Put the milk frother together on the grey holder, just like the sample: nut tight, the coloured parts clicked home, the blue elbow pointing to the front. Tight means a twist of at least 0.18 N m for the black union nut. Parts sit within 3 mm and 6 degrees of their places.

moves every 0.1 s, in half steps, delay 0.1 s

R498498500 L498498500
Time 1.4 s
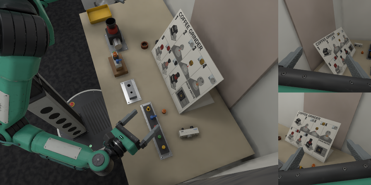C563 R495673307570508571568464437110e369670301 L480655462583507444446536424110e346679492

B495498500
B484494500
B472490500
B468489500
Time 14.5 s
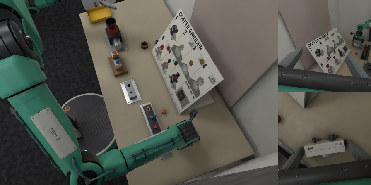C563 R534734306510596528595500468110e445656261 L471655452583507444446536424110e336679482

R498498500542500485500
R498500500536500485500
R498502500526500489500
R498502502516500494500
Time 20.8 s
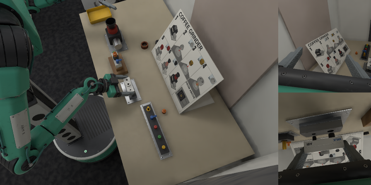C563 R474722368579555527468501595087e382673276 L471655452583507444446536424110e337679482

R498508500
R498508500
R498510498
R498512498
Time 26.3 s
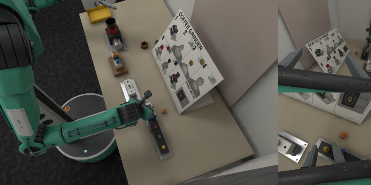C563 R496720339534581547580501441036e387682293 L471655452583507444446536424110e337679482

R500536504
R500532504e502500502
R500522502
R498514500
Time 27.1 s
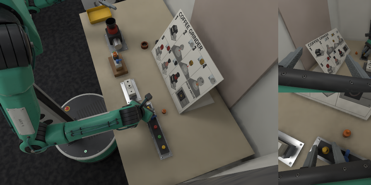C563 R497729340535581547580500441036e387683295 L471655452583507444446536424110e337679482

hold
hold
hold
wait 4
R498492500
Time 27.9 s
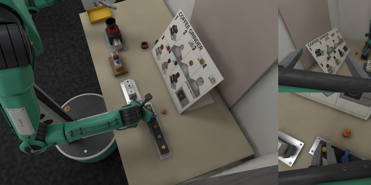C563 R497729340535581547580500441010e387682295 L471655452583507444446536424110e337679482

R498484500
R498474500
R496462500500498500500
R488448508500494500500
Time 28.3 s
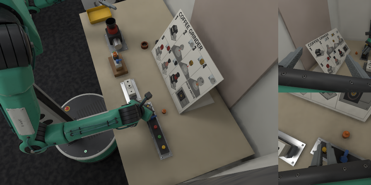C563 R497725340535581547580500441010e387682294 L471655452583507444446536424110e337679482

R480440522500490500500
R467438541500484500500
R453442557500480500500
R440454573500476500500e498498496
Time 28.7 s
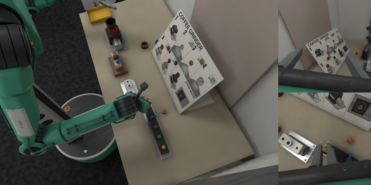C563 R491713347530581550586500448010e387682293 L471655452583507444446536424110e337679482

R434468581500472500500
R438486577502472500500
R445502567502478500500
R459514549502484500500
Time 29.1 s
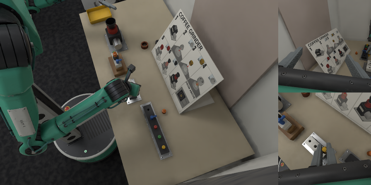C563 R478708363520581554594500466010e386682293 L471655452583507444446536424110e337679482

R473518531502488500500
R484518514
R494514504
hold
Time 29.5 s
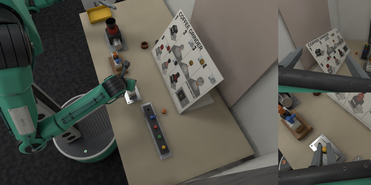C563 R473712369517581556596500472010e384682295 L471655452583507444446536424110e337679482

hold
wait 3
R500498496
hold
hold
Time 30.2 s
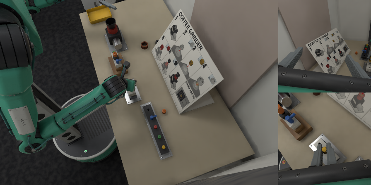C563 R474712369517581556596500472010e384682295 L471655452583507444446536424110e337679482

hold
R496500500
R496502502
R496506502
R496508502
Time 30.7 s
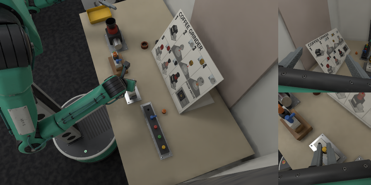C563 R473713369517581556596500472010e383682295 L471655452583507444446536424110e337679482

R496508500
R496508498
R498508498
R500508500
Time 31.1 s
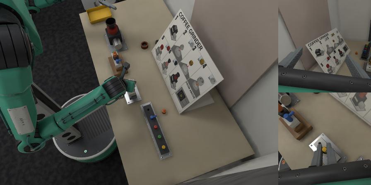C563 R473715369516581556596500472010e383682295 L471655452583507444446536424110e337679482

R500510500
R498510498
R498508498
R498508498
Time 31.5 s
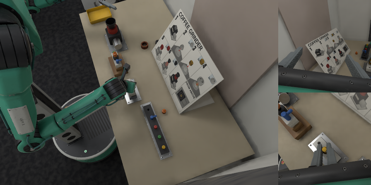C563 R473718369517581556596500472010e382682296 L471655452583507444446536424110e337679482

R498508500
R498508500
hold
R498502498
